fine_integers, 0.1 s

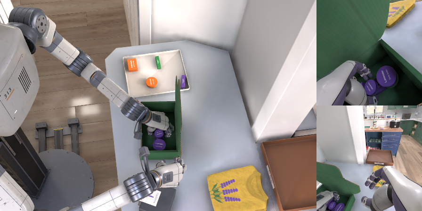R 636 -17 1140, -19 59 -79, 95 31 0, 26, tips 15 26 124, 23 67 125, 6 67 125, -10 40 67, -22 39 60. L 545 190 892, 0 0 -100, -95 -30 0, 47, tips 15 -16 125, 24 -77 125, 6 -78 126, -10 -40 66, -22 -39 59. Base. Camera 717 -521 2443, -12 47 -87, 96 28 2
63571,-1681,114029,-15062,-20604,-5157,2568,1518,2627,12448,2327,6697,12514,597,6692,12537,-1008,4011,6651,-2163,3939,5981,54483,19008,89191,-25327,18534,25,4681,1459,-1586,12464,2351,-7740,12525,583,-7795,12568,-964,-4033,6558,-2155,-3949,5920,0,0,0

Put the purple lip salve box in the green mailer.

63591,-1668,114027,-15062,-20605,-5156,2541,1520,2642,12448,2303,6742,12563,595,6712,12544,-1020,4031,6602,-2143,3949,5980,54469,18868,89290,-25328,18534,24,4707,1468,-1536,12460,2348,-7761,12527,578,-7854,12566,-966,-4005,6586,-2069,-3871,5982,3,-10,2
